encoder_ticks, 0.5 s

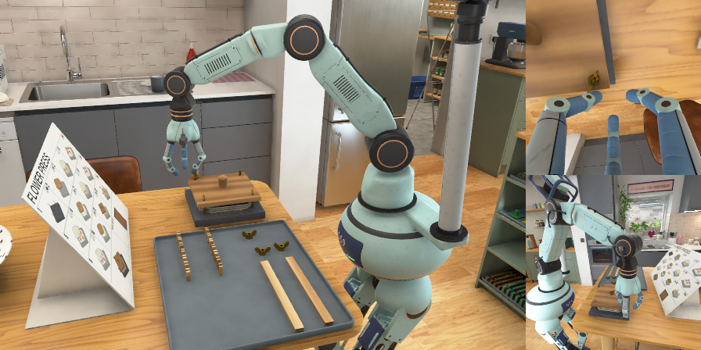R joints 21 29 82 3 63 14, 515 -199 1037, -1 0 -100, 80 -60 -1, 41, tips 0 -27 146, 26 15 147, -25 15 147. Torso joints 287. Base. Camera 654 996 1545, -28 -87 -40, -96 29 2
2289,2378,2980,2082,2762,2212,41,0,-27,146,26,15,147,-25,15,147,287,0,0,2048

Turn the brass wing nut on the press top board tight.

2247,2352,3026,2077,2742,2253,43,0,-31,147,25,15,147,-26,15,147,287,0,0,2048
